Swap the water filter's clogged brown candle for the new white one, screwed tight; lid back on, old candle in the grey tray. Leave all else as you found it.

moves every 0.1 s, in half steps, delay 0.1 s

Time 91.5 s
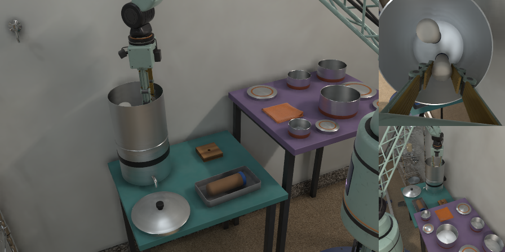C532 R452670565500600500514500599048e528503527

R500500500500582500500
R500500500500582500500
R500500500500584500500
R500500500500584500500
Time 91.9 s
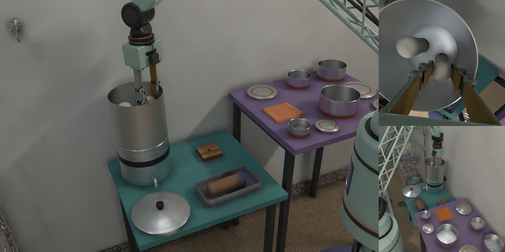C532 R452670565501600500573500568048e528503527

R500500500502584501500
R502500501504586506500
R500500500504586506500
R502500501501586504500
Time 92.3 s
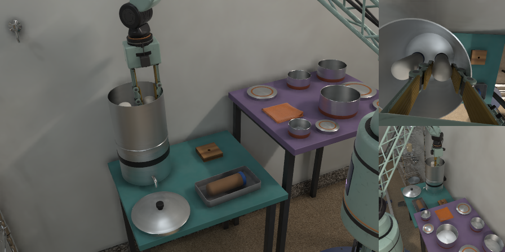C532 R452670565502600500599498514048e527504527

R500500500501584503500
R500500500499584502500
R500500500501584503500
R502500501501584503500
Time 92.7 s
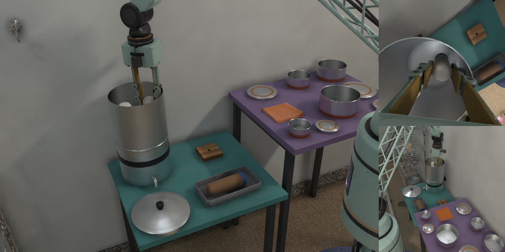C532 R452670565501600500588499453048e527504527

R502500501501582503500
R502500501501582503500
R500500500502582501500
R500500500502584501500
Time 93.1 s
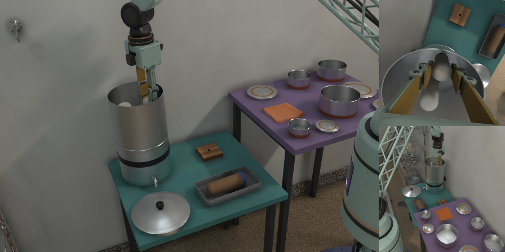C532 R452670565501600499546499411048e528504528

R500500500502584501500
R500500500502582501500
R500500500502582501500
R500500500502564501500
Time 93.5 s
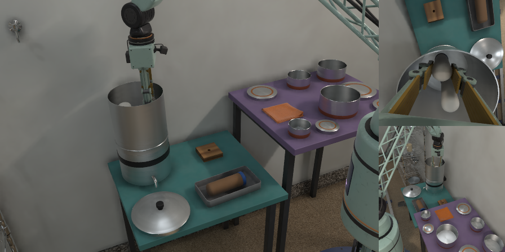C532 R452670565500600499487499401048e528503528

R500500500502532501500
hold
hold
R500500500503500499510
R500500500503500499508
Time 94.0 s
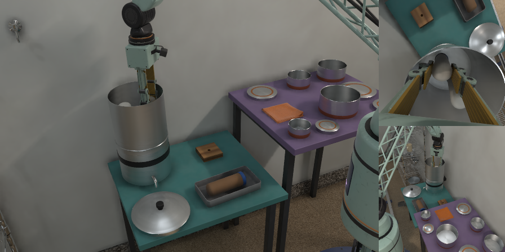C532 R452670565500600499473499404048e528503528

hold
hold
R500498500500494500500
R500486500500466500500
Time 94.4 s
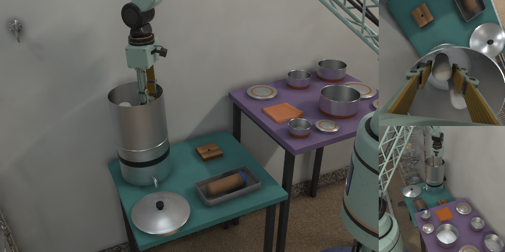C532 R452670565500600500473500404056e528503527

R500474500500436500500
R501468498500420500500
R500470500500416500500
R500472500500416500500
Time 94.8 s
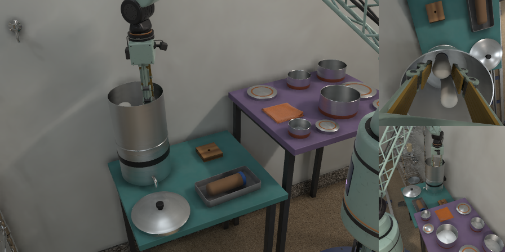C532 R452665565500600500519500402056e530500526

R500474500500418500500
R500480500501418498500
R500484500501416498500
R500488500498416499500
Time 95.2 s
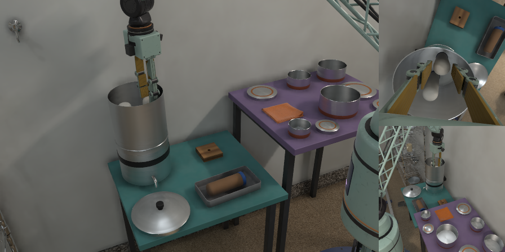C532 R452660565500600500572500430056e532498525

R500492500498418499500
R499498502500418500500
R500500500500416500500
R500500500500416500500
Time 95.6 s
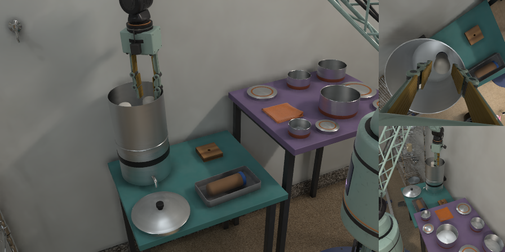C532 R452659565500600500599500484056e532497525

R500500500500418500500
R502500501500418500500
R502500501500416500500
R502500501500416500500
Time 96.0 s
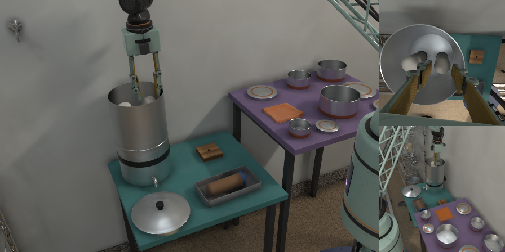C532 R452658565500600500593500537056e532497525

R502500501500416500500
R501502503500418500500
R500502500500418500500
R498504499500416500500
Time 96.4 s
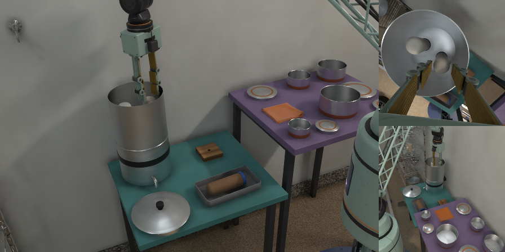C532 R452659565500600500549500587056e532497525

R500506500500416500500
R500512500500418500500
R500516500500418500500
R500520500500416500500
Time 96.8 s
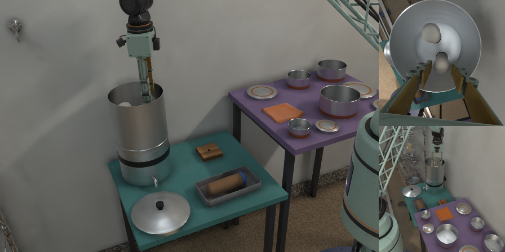C532 R452660565500600500490500599056e532498526

R500522500500416500500
R500526500500416500500
R500528500499418502500
R500530500499418502500
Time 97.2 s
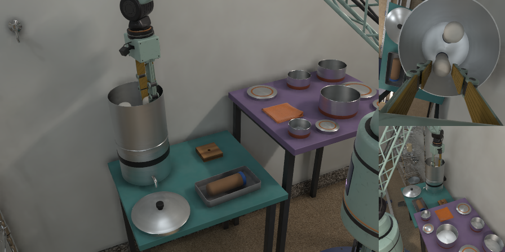C532 R452665565500600500434500575056e529501527

R500528500501422503460
R500520500502448501460
R500508500500480500460
R500498500500498500460
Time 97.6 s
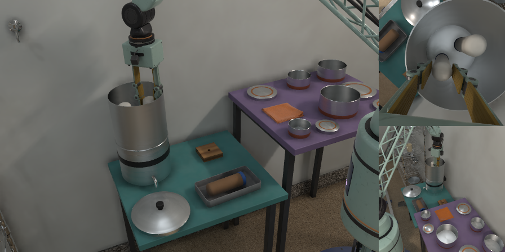C532 R452670565500600500407500538048e528503528

R500498500500502500490
R500498500500502500490
R500498500500500500490
hold
hold
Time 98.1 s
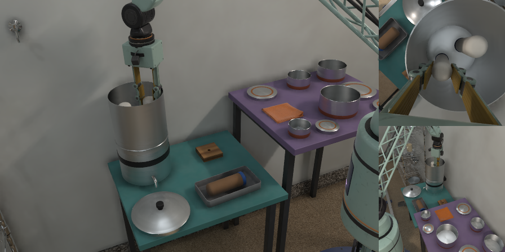C532 R452670565500600500408500538048e528503528

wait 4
R500496500
hold
hold
R500496500500524500500
R500496500500550500500
R500496500500570500500
R500496500500578500500
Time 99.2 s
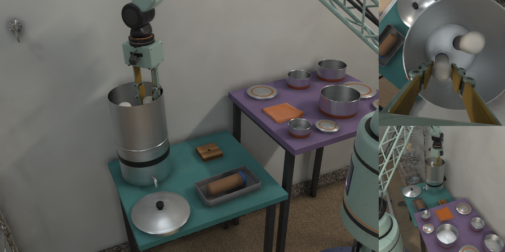C532 R452670565500600500415500553048e528503527

R500496500500582500500
R500496500500584500500
R500496500500584500500
R500496500500582500500
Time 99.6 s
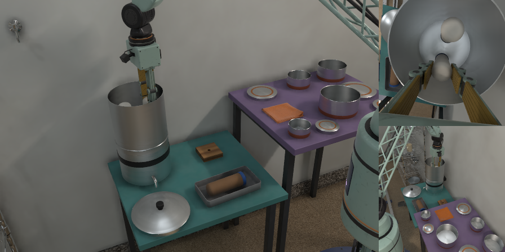C532 R452670565500600500467500594048e528503527

R500496500500582500500
R500496500500584500500
R500496500500584500500
R500496500500584500500
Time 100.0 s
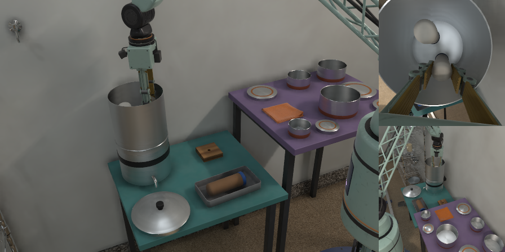C532 R452670565500600500527500596048e528503527

R500496500500582500500
R500496500500584500500
R500496500500584500500
R500496500500584500500
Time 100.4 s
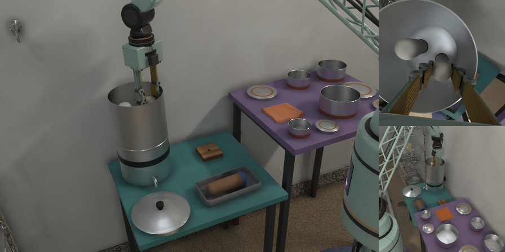C532 R452670565501600500577499564048e527504528

R500496500503586503500
R500496500504586506500
R500498500501584503500
R500498500499584504500
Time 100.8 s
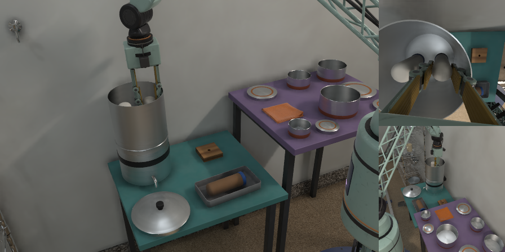C532 R452670565502600500599498515048e527504527

R500498500499582502500
R500498500501584503500
R500498500501584503500
R500498500501582503500
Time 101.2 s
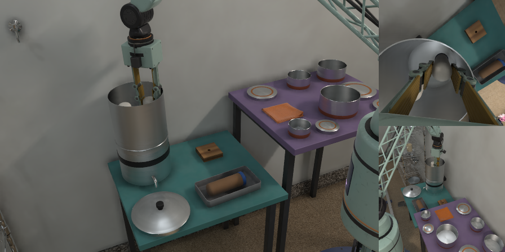C532 R452670565501600500586499449048e527504528

R500498500501576503500
R500498500501568503500
R500498500501562503500
R500498500502564501500
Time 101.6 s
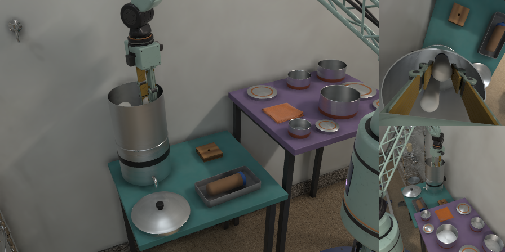C532 R452670565501600499547499412048e528504528

R500498500502566501500
R500498500502566501500
R500498500502566501500
R500498500502566501500
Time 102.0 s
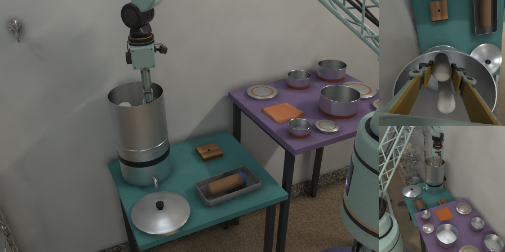C532 R452671565500600499508499400048e528504528

R500498500502552501500
hold
hold
R500498500498504499510
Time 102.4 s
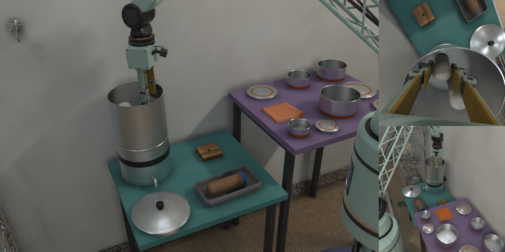C532 R452670565500600500475500403048e528503527

R500498500500504500508
hold
hold
hold
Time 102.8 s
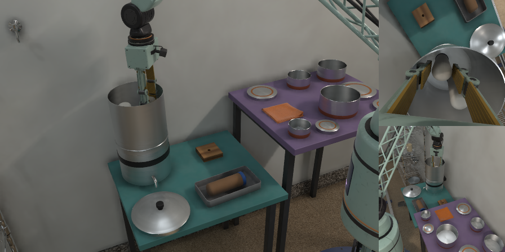C532 R452670565500600500474500403056e528503527

R500492500
R500478500
R499450497
R499418496
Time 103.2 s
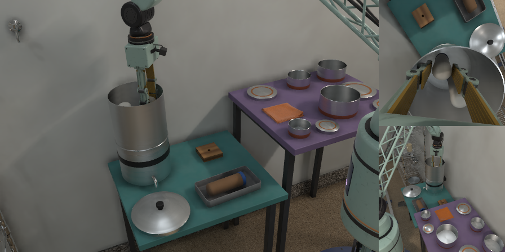C532 R452667565500600500473500404056e530501526

R498402480499490502500
R498404461501474504500
R495430433504454506500
R494456407508436509500
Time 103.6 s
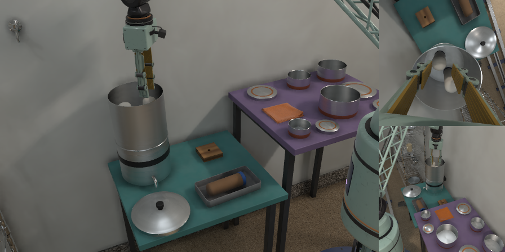C532 R452650561498600500481500402056e537492521

R493478390509426510500
R493486384511420512500
R494490382511420512500
R494494382513420511500
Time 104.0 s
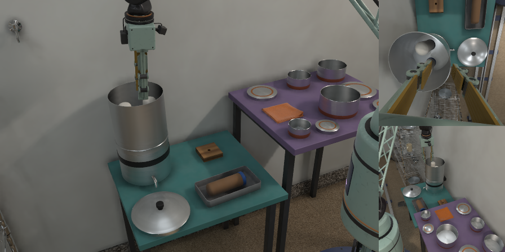C532 R450643537487599505538510408056e544479503

R496500387513420511500
R498508394515420511500
R503520410516420510500
R507534424516420508504
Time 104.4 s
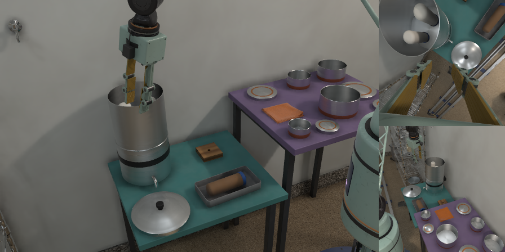C532 R449644514476597507581524446056e547474490

R509544442518422504500
R512552458518422502500
R516566465517432499500
R519582475515448501500
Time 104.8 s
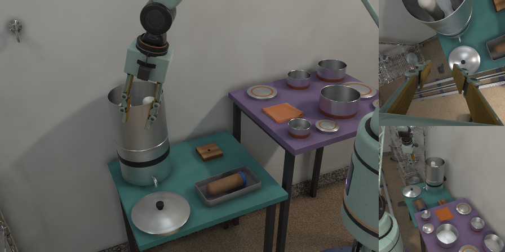C532 R451653503469595506595530502060e543477487

R524600479509466503500
R530616485504482506500
R532622488507484504500
R530620487511472504500
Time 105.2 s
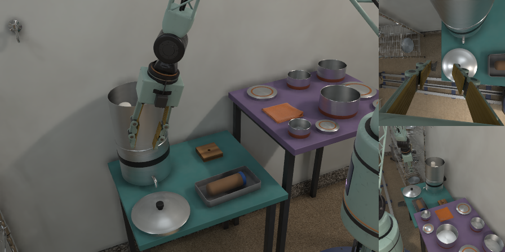C532 R457675499466594505591531526060e529489488

R529608491518452502500
R527594495523436500500
R523586493528428499500
R522582493530424500500
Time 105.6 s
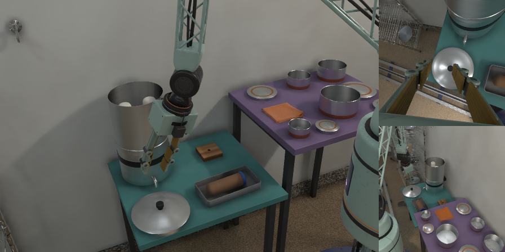C532 R462697497463593505574526562060e515504489

R522582493532426498500
R521580494532426498500
R518570496528434499500
R516550497519454500500
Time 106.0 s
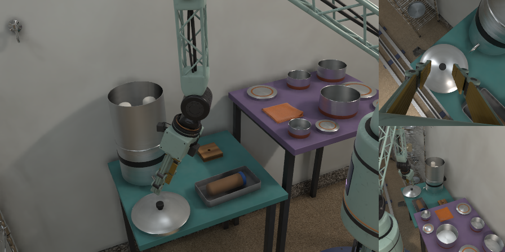C532 R467714496461592506530507595060e504520490

R510528497511474499500
hold
hold
hold
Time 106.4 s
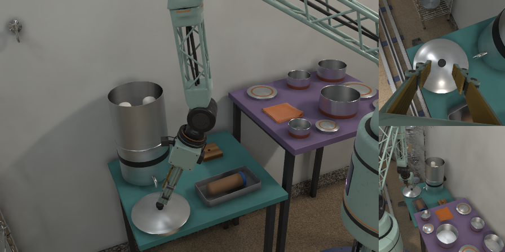C532 R468719495460592505514500599060e502523491

hold
R500500500502500501500
R500500500502500501484
R498506499
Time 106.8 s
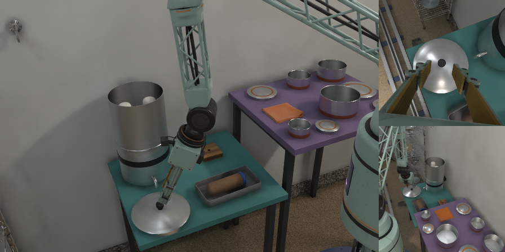C532 R468719495460591506514499599060e502523490

R496514501
R489528501
R482540502
R478548503
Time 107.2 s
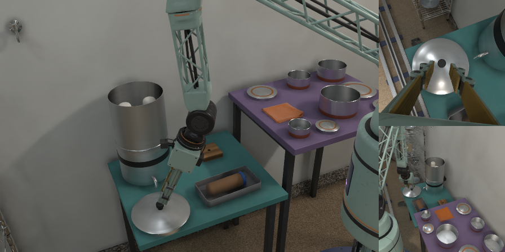C532 R467723496460592506514499599044e499529491

R480548504
R485536501
R489524501499500502500
R496512501
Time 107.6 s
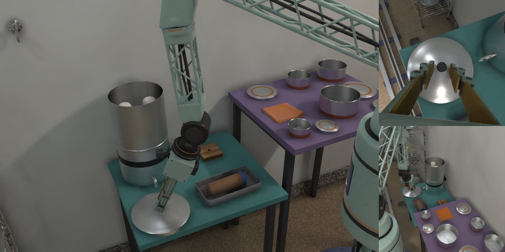C532 R463732496460592506514499599044e495537491

hold
hold
R500500500500500500460
R500500500500500500490
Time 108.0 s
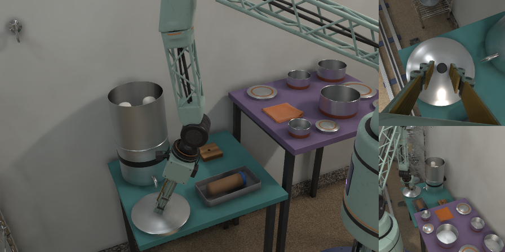C532 R462733496460591506514500599044e494537492

R500500500500500500490
R500500500500500500460
R500500500500500500466
hold
